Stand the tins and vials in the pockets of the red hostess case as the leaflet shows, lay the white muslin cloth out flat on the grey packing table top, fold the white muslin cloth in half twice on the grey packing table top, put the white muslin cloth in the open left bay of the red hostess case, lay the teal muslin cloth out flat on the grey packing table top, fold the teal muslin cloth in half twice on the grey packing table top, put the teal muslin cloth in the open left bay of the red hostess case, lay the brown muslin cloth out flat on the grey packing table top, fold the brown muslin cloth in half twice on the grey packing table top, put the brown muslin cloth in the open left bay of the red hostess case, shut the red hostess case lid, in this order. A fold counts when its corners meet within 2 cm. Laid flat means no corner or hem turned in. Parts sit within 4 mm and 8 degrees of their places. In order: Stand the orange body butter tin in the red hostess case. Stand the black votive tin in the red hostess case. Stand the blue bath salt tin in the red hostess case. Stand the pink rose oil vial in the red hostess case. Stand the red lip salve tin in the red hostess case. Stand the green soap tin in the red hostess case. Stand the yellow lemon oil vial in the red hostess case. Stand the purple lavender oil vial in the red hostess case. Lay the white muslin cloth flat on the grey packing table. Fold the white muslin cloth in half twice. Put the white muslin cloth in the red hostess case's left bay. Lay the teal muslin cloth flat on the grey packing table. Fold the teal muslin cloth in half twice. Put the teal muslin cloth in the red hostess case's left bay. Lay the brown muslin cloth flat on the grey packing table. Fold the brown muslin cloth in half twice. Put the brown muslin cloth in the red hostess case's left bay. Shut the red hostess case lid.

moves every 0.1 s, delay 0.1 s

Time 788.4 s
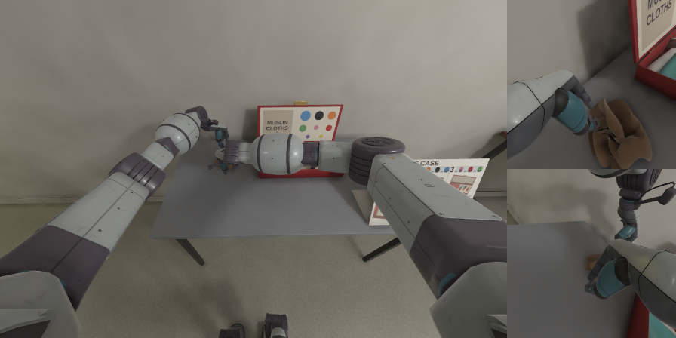C548 R469665398495600504457494590000t521545654i524572655m509554593e589583335 L464667451517596478463486408013t521466653i524419655m509445593e424595330 E500548

R515500498 L516500498 B503515500
R515500498 L515500498 B503516500
R517500498e515495497 L515500498 B503516500
R516500497 L516500497 B502516500
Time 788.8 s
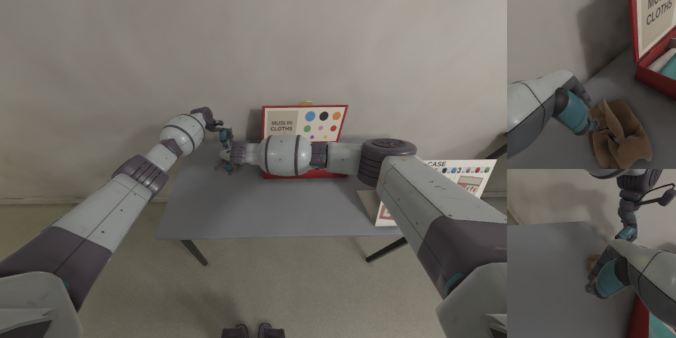C548 R476665397495600504457494590000t521545654i524572655m509554593e595583333 L471667450517596478463486408013t521466653i524419655m509445593e425597330 E500548

R516500497 L517500497 B502517500
R517501497 L517500497 B502517500
R517500498 L518500497 B503517500
R517500498 L517500498 B503517500
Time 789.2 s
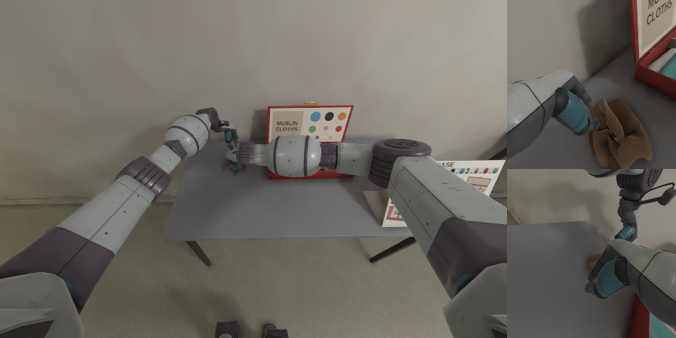C548 R482665396495600504457494590000t521545654i524572655m509554593e601582331 L477667449517596478463486408013t521466653i524419655m509445593e426598330 E500548

R518501498 L517501498 B503517500
R518500497e515495495 L516501497 B503517500
R517499497e514494495 L517500497 B503517500
R517499498e514495494 L517499497 B502517499
